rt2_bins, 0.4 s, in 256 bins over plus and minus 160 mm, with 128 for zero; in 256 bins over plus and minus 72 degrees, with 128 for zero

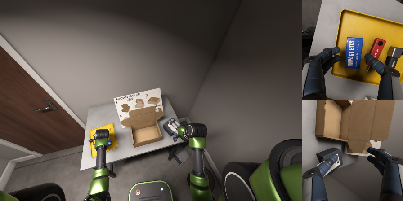R 458 -182 246, 70 44 -56, 47 30 83, 72, tips 0 -45 146, 12 44 146, -12 44 146. L 463 344 55, -13 17 -98, 89 45 -4, 59, tips 0 39 145, 12 -37 146, -12 -37 146. Base. Camera 110 -7 941, 66 -6 -75, -10 -100 0

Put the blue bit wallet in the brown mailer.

0 128 128 128 128 128 128 109 128 128 128 128 128 128 128 128 128 129 127 123 128 128 128 135 128 128 128 128 128 128 128 128 128 128 128 128
